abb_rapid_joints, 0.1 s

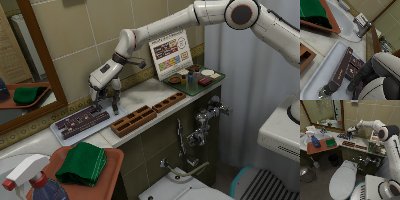R joints -26 47 62 29 53 -91, 716 463 29, 13 8 -99, 20 97 11, 29, tips 21 32 177, 21 102 178, 9 62 106, -14 57 94, -30 55 84. Torso joints 390. Base. Camera -34 878 577, 63 -55 -55, -71 -69 -12
MoveAbsJ [-26.5,46.9,62.1,29.0,52.6,-91.5], vmax, fine, tool0;
g_MoveTo 28.9;
Set_thumb [21.2,31.8,176.7];
Set_index [21.4,101.9,178.1];
Set_middle [9.3,62.1,105.6];
Set_ring [-13.7,56.5,93.9];
Set_little [-30.5,55.2,84.3];
Set_torso [389.7];
Set_base [0.0,0.0,0.0];

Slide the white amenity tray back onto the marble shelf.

MoveAbsJ [-24.6,44.2,66.7,30.8,52.7,-94.9], vmax, fine, tool0;
g_MoveTo 30.4;
Set_thumb [21.1,30.2,176.9];
Set_index [21.3,102.0,178.0];
Set_middle [9.1,62.2,104.8];
Set_ring [-13.7,56.6,93.9];
Set_little [-30.3,55.2,84.4];
Set_base [-0.2,0.0,0.0];
